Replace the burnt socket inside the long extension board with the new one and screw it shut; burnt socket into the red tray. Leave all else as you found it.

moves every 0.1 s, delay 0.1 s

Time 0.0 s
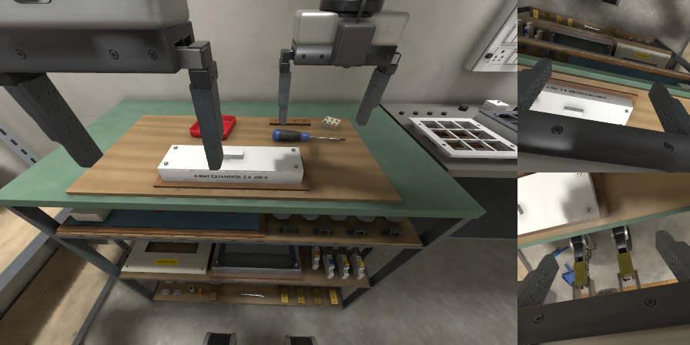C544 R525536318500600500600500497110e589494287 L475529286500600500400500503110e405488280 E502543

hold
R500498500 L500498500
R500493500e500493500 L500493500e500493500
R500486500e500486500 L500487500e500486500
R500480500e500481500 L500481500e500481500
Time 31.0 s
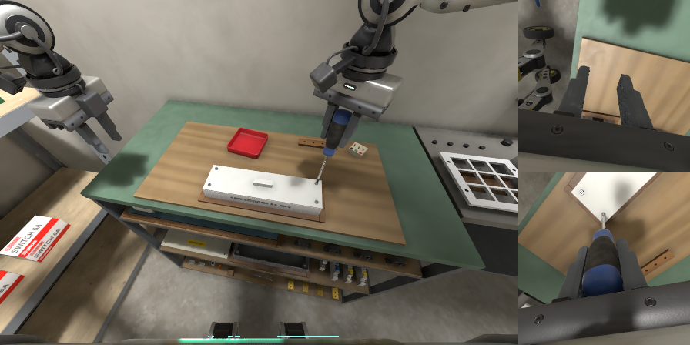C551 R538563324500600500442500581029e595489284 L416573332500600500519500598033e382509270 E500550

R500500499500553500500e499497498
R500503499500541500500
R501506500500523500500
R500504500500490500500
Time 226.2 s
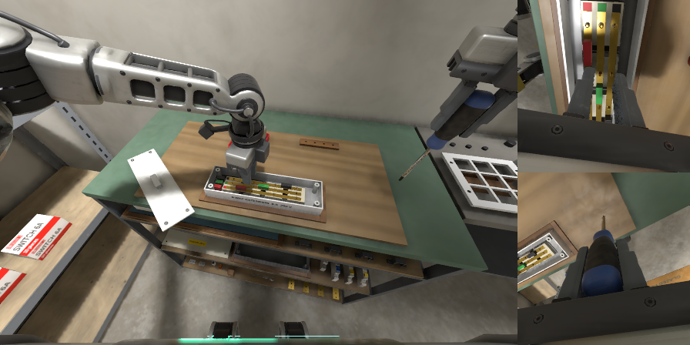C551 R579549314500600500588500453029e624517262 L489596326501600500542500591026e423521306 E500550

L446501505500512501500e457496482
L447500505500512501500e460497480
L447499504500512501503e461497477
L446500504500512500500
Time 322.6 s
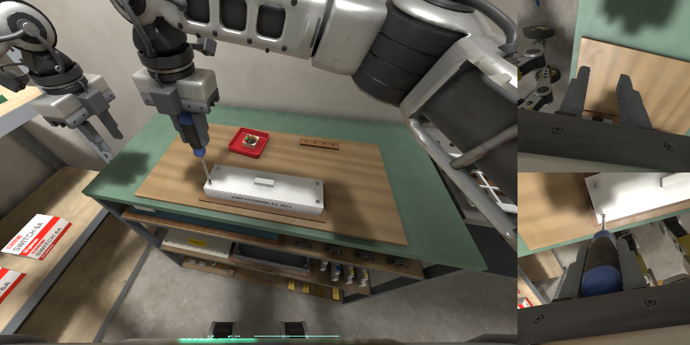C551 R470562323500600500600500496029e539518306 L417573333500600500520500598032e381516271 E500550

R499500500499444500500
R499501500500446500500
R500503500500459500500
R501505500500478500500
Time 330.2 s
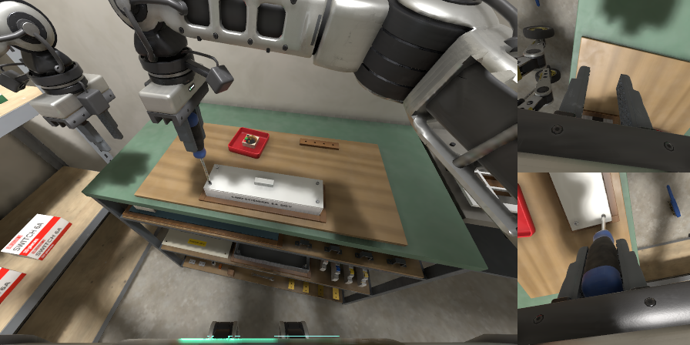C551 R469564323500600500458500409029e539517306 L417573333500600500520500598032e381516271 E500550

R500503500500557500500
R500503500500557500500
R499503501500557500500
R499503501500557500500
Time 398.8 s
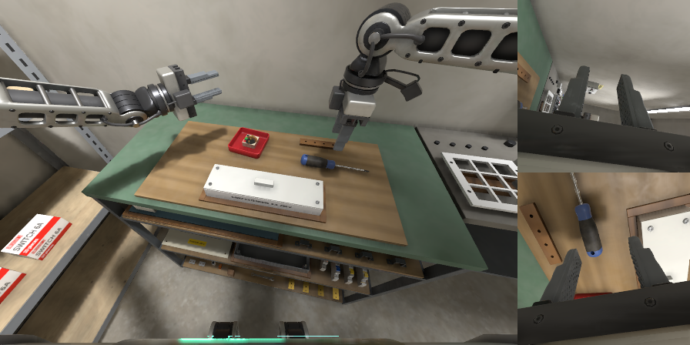C551 R550574338500600501480501402054e604515290 L475557375582500558497400505033e395522290 E500550

hold
hold
hold
hold
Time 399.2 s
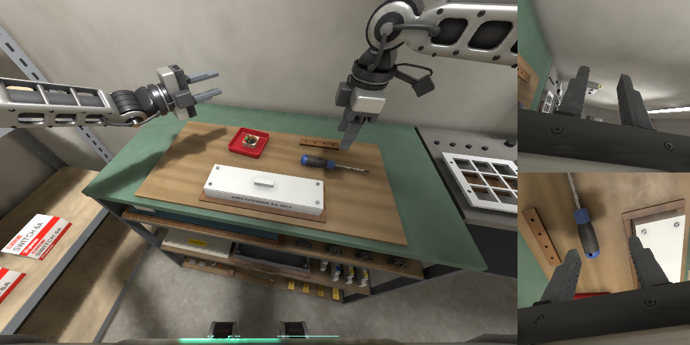C551 R550573337500600500480500402054e604515289 L475557375582500558497400505033e395522290 E500550

hold
hold
hold
hold
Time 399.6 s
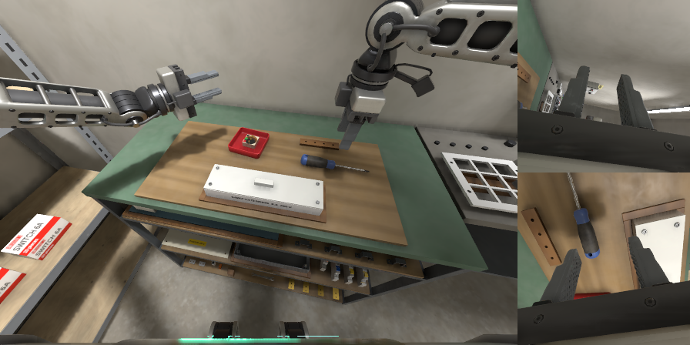C551 R550573337500600500480500402054e604515289 L475557375582500558497400505033e395522290 E500550

hold
hold
hold
hold
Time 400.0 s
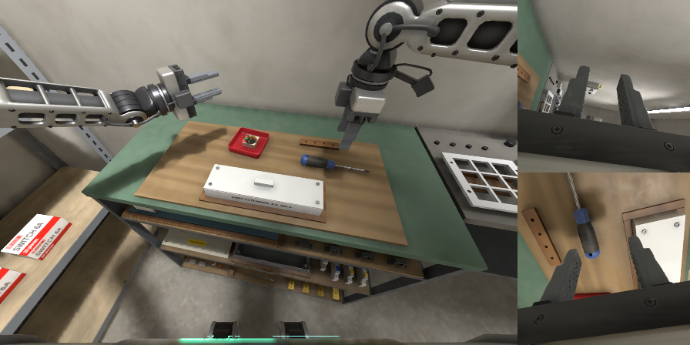C551 R550573337500600500480500402054e604515289 L475557375582500558497400505033e395522290 E500550

done
